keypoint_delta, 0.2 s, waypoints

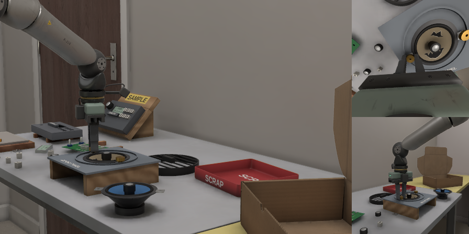R -222 330 1544, 0 100 0, 28 0 -96, 21. Camera 408, 0 16 99, 100 0 0

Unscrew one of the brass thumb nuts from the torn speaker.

R500501500498500475502500524
